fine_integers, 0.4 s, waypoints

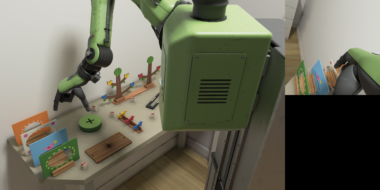R 408 -281 253, 2 -1 -100, 100 -2 2, 69, tips 15 -11 123, 15 103 125, 6 43 74, -10 40 66. Base. Camera 194 521 818, -3 -84 -54, -100 3 2
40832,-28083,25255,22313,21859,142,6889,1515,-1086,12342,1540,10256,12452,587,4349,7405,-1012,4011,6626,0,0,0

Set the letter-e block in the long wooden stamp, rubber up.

44843,-36007,27575,23274,17822,1746,3638,1527,1152,12428,1547,7562,12504,588,4349,7394,-1023,3982,6659,9,0,-2
